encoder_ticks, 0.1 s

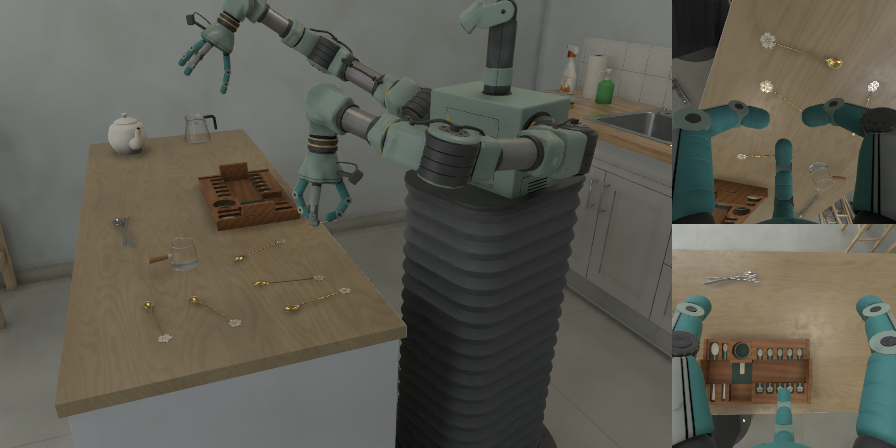R joints 150 70 -117 61 -126 108 -95, 479 -680 1336, 55 -18 -81, -62 -74 -26, 142, tips 0 -82 147, 71 41 147, -71 41 147. L joints 98 6 -82 87 -133 123 83, 504 -38 1119, 12 3 -99, 69 71 10, 33, tips 0 27 133, 20 -12 133, -20 -12 133. Torso joints 427. Base. Camera 1084 877 1598, -51 -75 -41, -82 57 -1
3750,2847,714,2740,617,3277,973,142,0,-82,147,71,41,147,-71,41,147,3165,2118,1114,3037,540,3453,2998,33,0,27,133,20,-12,133,-20,-12,133,427,0,0,2048

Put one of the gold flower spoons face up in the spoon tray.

3750,2847,714,2741,617,3277,973,142,0,-82,147,71,41,147,-71,41,147,3087,2044,1121,2878,517,3431,3106,23,0,20,133,16,-10,132,-16,-10,132,427,0,0,2048
